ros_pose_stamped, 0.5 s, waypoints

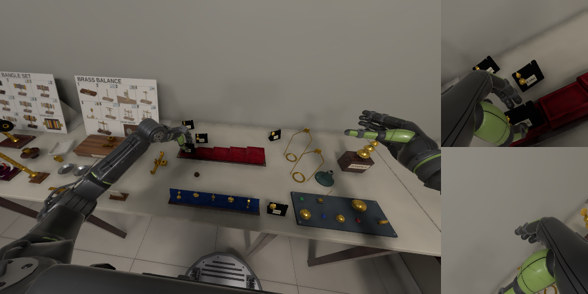R 451 -322 310, 68 70 -20, 72 -70 0, 96, tips 15 -12 123, 21 106 124, 4 106 125, -13 107 122, -28 104 102. L 557 213 56, 5 -24 -97, -100 0 -5, 29, tips 15 -24 125, 23 -69 126, 6 -68 125, -10 -39 64, -22 -40 57. Base. Camera 101 8 552, 68 8 -73, 11 -99 0
right_pose: {position: {x: 0.4513, y: -0.3221, z: 0.3104}, orientation: {x: -0.713, y: -0.303, z: -0.583, w: 0.245}}
right_gripper: {position: 0.0960}
right_thumb: {thumb_x: 0.0149, thumb_y: -0.0121, thumb_z: 0.1231}
right_index: {index_x: 0.0211, index_y: 0.1057, index_z: 0.1242}
right_middle: {middle_x: 0.0039, middle_y: 0.1063, middle_z: 0.1253}
right_ring: {ring_x: -0.0125, ring_y: 0.1067, ring_z: 0.1216}
right_little: {little_x: -0.0282, little_y: 0.1044, little_z: 0.1022}
left_pose: {position: {x: 0.5569, y: 0.2131, z: 0.0557}, orientation: {x: 0.700, y: -0.703, z: 0.105, w: 0.068}}
left_gripper: {position: 0.0294}
left_thumb: {thumb_x: 0.0148, thumb_y: -0.0243, thumb_z: 0.1247}
left_index: {index_x: 0.0233, index_y: -0.0689, index_z: 0.1257}
left_middle: {middle_x: 0.0058, middle_y: -0.0684, middle_z: 0.1251}
left_ring: {ring_x: -0.0101, ring_y: -0.0393, ring_z: 0.0641}
left_little: {little_x: -0.0218, little_y: -0.0397, little_z: 0.0567}
base: {forward: 0.0000, left: 0.0000, turn_left: 0.000}

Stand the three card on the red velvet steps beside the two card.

right_pose: {position: {x: 0.4512, y: -0.3221, z: 0.3104}, orientation: {x: -0.713, y: -0.303, z: -0.583, w: 0.245}}
right_thumb: {thumb_x: 0.0149, thumb_y: -0.0120, thumb_z: 0.1231}
left_pose: {position: {x: 0.5964, y: 0.2228, z: 0.1090}, orientation: {x: 0.723, y: -0.681, z: 0.106, w: 0.051}}
left_thumb: {thumb_x: 0.0148, thumb_y: -0.0240, thumb_z: 0.1246}
left_index: {index_x: 0.0233, index_y: -0.0690, index_z: 0.1257}
left_middle: {middle_x: 0.0058, middle_y: -0.0685, middle_z: 0.1250}
left_ring: {ring_x: -0.0101, ring_y: -0.0403, ring_z: 0.0658}
left_little: {little_x: -0.0218, little_y: -0.0397, little_z: 0.0583}
base: {forward: 0.0001, left: 0.0000, turn_left: 0.000}
